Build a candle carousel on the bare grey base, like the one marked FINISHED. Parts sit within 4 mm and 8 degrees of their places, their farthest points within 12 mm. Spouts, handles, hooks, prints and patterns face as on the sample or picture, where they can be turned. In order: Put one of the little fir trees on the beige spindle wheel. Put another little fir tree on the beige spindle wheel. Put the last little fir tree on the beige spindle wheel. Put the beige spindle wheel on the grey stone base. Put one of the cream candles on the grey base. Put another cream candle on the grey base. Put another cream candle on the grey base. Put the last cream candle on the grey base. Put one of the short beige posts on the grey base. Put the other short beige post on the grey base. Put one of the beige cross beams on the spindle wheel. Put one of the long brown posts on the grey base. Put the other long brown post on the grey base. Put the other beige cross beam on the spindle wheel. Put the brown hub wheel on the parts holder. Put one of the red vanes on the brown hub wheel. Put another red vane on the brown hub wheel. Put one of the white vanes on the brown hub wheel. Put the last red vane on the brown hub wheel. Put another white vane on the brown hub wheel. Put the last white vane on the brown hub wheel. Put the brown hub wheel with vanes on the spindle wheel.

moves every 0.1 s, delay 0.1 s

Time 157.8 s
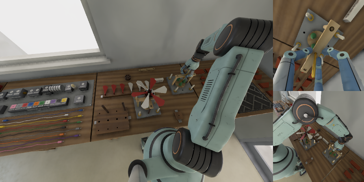C559 R605651380499600499484501599026t500473647i517509646m485509646e576538314

R500500500
hold
Rt500505498i501498499m500497499
Rt500502500i500499500m500499500
Rt500499500i501501500m499501500
Rt500497500i503502500m497501500
Rt500496500i504502500m495502500
hold
Rt500499500i504502500m496502500
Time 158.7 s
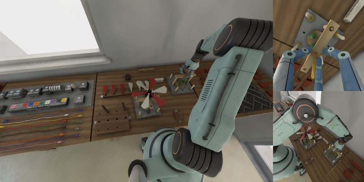C559 R605651380499600499484501599032t500470647i519511645m483510646e576538314

Rt500502500i504502501m494503501
R500499500i504502501
R500494500
R500488499501501500500m497501500
